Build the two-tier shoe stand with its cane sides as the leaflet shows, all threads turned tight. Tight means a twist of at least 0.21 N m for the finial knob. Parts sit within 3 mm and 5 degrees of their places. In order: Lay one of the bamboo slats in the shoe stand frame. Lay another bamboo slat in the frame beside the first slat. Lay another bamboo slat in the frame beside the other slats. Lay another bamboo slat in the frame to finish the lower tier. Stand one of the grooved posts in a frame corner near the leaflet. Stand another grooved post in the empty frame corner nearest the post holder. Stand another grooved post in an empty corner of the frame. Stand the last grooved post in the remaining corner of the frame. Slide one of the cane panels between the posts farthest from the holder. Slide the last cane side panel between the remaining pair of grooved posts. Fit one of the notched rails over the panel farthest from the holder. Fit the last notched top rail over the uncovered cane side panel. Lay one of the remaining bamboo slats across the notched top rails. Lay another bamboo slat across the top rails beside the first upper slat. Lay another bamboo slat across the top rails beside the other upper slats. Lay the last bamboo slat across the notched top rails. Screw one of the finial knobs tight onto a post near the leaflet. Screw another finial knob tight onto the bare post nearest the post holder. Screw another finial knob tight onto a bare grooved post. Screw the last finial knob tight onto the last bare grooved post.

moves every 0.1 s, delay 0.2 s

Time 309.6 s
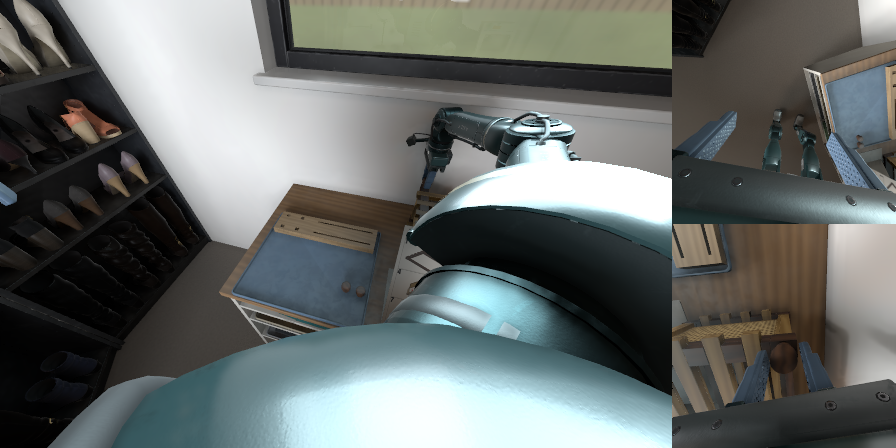C547 R579620409501600500494500600037e580548336 L384548294500600500575500566110e387503220 E458547

R500500500500442500500
R500500500500442501500
R500500500500445500463
R500500500500466500500
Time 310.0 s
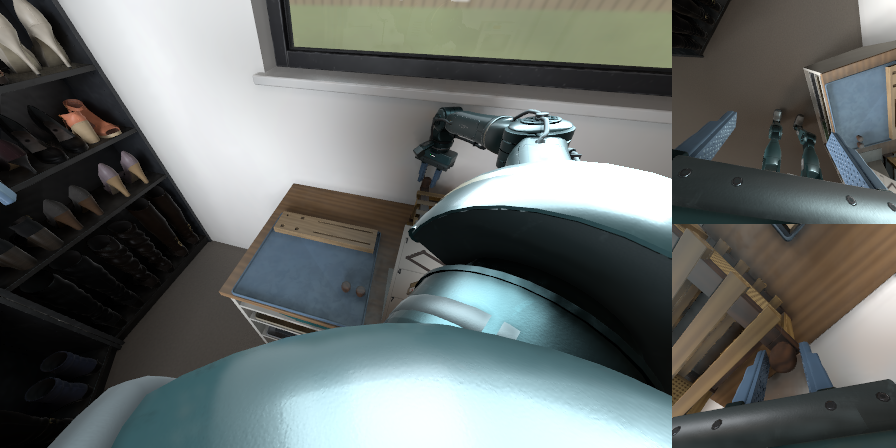C547 R579619409501600500419500559037e580547336 L384548294500600500575500566110e388502220 E458547

R500500500500488500500
hold
hold
hold
